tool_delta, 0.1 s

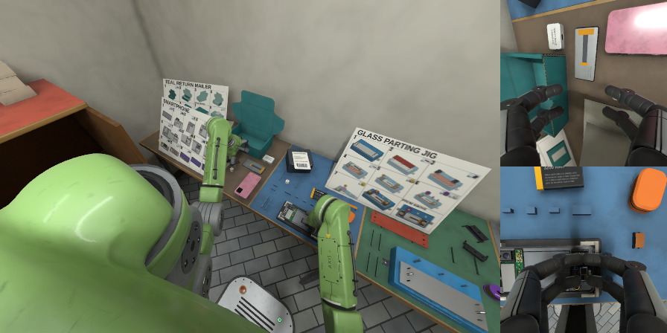R 271 672 256, 18 96 22, 84 -4 -53, 0, tips 18 -8 130, 18 6 130, -18 11 132, -18 -11 131. L -53 593 579, 24 90 37, -49 44 -76, 59, tips 18 37 138, 18 -37 138, -18 -38 138, -18 38 138. Base. Camera 691, 0 76 65, 100 0 0

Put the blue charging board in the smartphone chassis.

R500500501500500500509t500494501i500508501m500503499r500497500 L500500500500500500501t500500500i500500499m500500500r500500500 B500500500
